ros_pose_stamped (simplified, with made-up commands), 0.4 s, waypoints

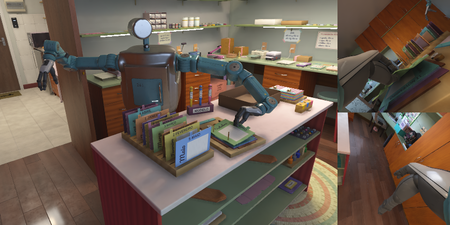R 432 -477 1049, 0 0 -100, 100 0 0, 96, tips 15 -12 123, 21 106 124, 4 106 125. L 456 538 873, 46 -54 -70, -46 53 -71, 0, tips 16 -39 124, 21 -52 125, 5 -53 124. Base. Camera 1562 395 1385, -91 -17 -38, -17 99 -3
right_pose: {position: {x: 0.4319, y: -0.4770, z: 1.0488}, orientation: {x: 0.707, y: 0.708, z: -0.001, w: 0.000}}
right_gripper: {position: 0.0960}
right_thumb: {thumb_x: 0.0150, thumb_y: -0.0120, thumb_z: 0.1231}
right_index: {index_x: 0.0212, index_y: 0.1056, index_z: 0.1243}
right_middle: {middle_x: 0.0040, middle_y: 0.1063, middle_z: 0.1253}
left_pose: {position: {x: 0.4559, y: 0.5384, z: 0.8734}, orientation: {x: -0.321, y: 0.865, z: -0.362, w: 0.134}}
left_gripper: {position: 0.0000}
left_thumb: {thumb_x: 0.0156, thumb_y: -0.0393, thumb_z: 0.1240}
left_index: {index_x: 0.0211, index_y: -0.0524, index_z: 0.1252}
left_middle: {middle_x: 0.0049, middle_y: -0.0530, middle_z: 0.1244}
base: {forward: 0.0000, left: 0.0000, turn_left: 0.000}

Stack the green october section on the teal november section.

left_pose: {position: {x: 0.4565, y: 0.5375, z: 0.8576}, orientation: {x: -0.326, y: 0.877, z: -0.331, w: 0.121}}
left_thumb: {thumb_x: 0.0165, thumb_y: -0.0496, thumb_z: 0.1207}
left_index: {index_x: 0.0203, index_y: -0.0451, index_z: 0.1223}
left_middle: {middle_x: 0.0042, middle_y: -0.0492, middle_z: 0.1222}
